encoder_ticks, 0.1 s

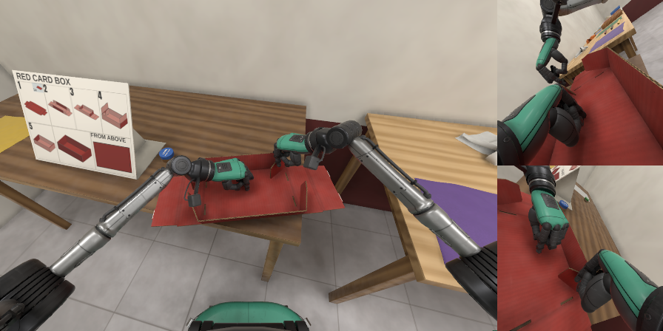R joints 37 38 -35 103 59 -62 -16, 527 -103 865, 9 9 -99, 62 77 13, 0, tips 21 44 80, 17 51 125, 6 43 75, -10 40 66, -23 39 60. L joints 30 31 -39 96 81 -51 -52, 473 8 814, 10 -37 -92, -25 89 -38, 0, tips 21 -44 80, 17 -48 125, 6 -43 74, -10 -40 66, -22 -39 60. Torso joints 256. Base. Head 0 42. Camera 129 0 1307, 66 0 -75, 0 -100 0
2466,2475,1650,3214,2720,1347,1866,0,21,44,80,17,51,125,6,43,75,-10,40,66,-23,39,60,2384,2400,1608,3140,2973,1464,1457,0,21,-44,80,17,-48,125,6,-43,74,-10,-40,66,-22,-39,60,256,0,0,2048,2047,2526

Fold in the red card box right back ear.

2472,2461,1642,3206,2709,1347,1871,0,21,44,80,17,51,126,6,43,75,-10,40,66,-22,39,60,2384,2395,1603,3128,2968,1466,1451,0,21,-45,81,16,-50,125,6,-43,75,-10,-40,66,-22,-39,60,256,0,0,2048,2046,2526
